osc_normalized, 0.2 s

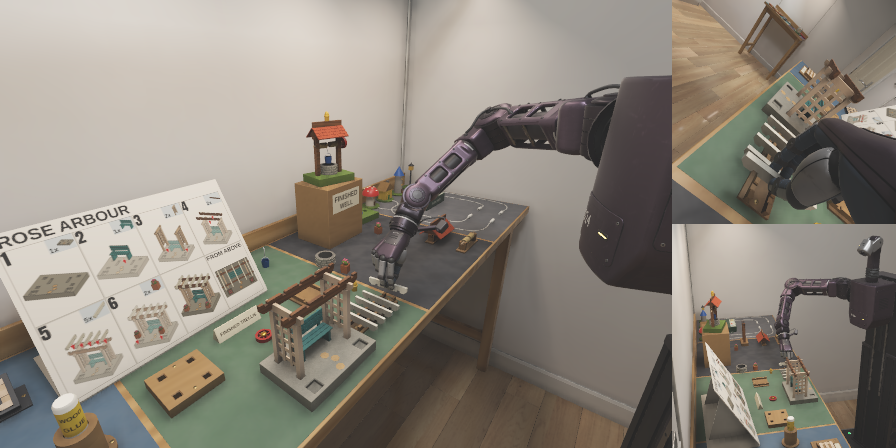R 412 -184 54, 4 11 -99, 34 93 12, 1, tips 13 33 104, 21 46 105, 6 47 105, -8 34 48, -17 32 45. Base. Camera 285 479 471, 33 -86 -38, -94 -35 -3

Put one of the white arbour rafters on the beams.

[0.029, 0.071, 0.162, 0.000, 0.000, 0.000, 0.99, 0.000, 0.000, 0.000, 0.000, 0.000, 0.000, 0.000, 0.000, 0.000, 0.000, 0.000, 0.000, 0.000, 0.000, 0.000, 0.000, 0.000, 0.000]
